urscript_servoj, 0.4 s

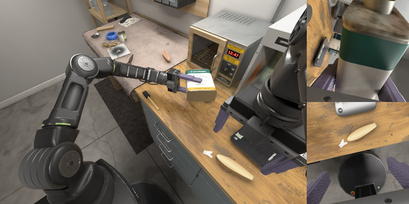R joints -66 24 -46 90 -2 81 22, 460 -51 267, 0 0 -100, 0 -100 0, 110. L joints 52 56 31 79 53 72 -35, 628 220 137, 41 -91 6, 9 11 99, 60. Torso joints 595. Camera 259 -54 599, 28 56 -78, 81 -57 -12
servoj([-1.1530, 0.4146, -0.8068, 1.5639, -0.0318, 1.4108, 0.3786]) # right
rq_move(0) # right
servoj([0.9005, 0.9775, 0.5364, 1.3832, 0.9245, 1.2486, -0.6140]) # left
rq_move(115) # left
set_torso([0.595])

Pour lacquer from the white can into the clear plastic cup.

servoj([0.9008, 0.9772, 0.5371, 1.3836, 0.9248, 1.2490, -0.6169]) # left
rq_move(138) # left
